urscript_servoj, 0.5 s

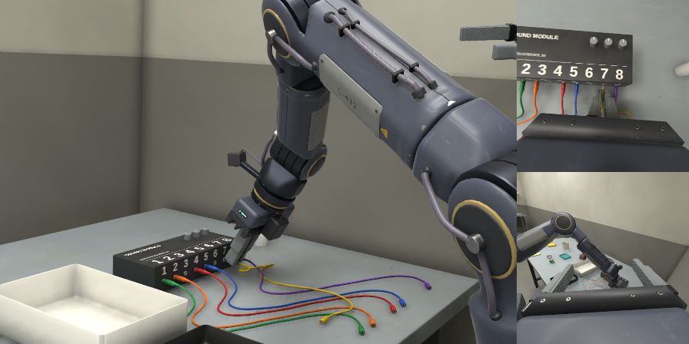R joints 0 13 6 107 75 61 50, 453 -15 404, 21 97 -8, 96 -19 22, 110. L joints 8 56 9 76 -75 42 -96, 663 281 33, 41 30 -86, 59 -81 0, 5. Torso joints 501. Camera -393 596 371, 94 -31 -17, -30 -95 5
servoj([-0.0010, 0.2268, 0.1018, 1.8750, 1.3157, 1.0731, 0.8694]) # right
rq_move(0) # right
servoj([0.1362, 0.9797, 0.1582, 1.3333, -1.3074, 0.7278, -1.6805]) # left
rq_move(243) # left
set_torso([0.501])

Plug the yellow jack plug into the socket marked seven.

servoj([-0.0012, 0.2282, 0.1019, 1.8735, 1.3154, 1.0728, 0.8699]) # right
servoj([0.1436, 0.9881, 0.1622, 1.3075, -1.3011, 0.7279, -1.7029]) # left
rq_move(255) # left
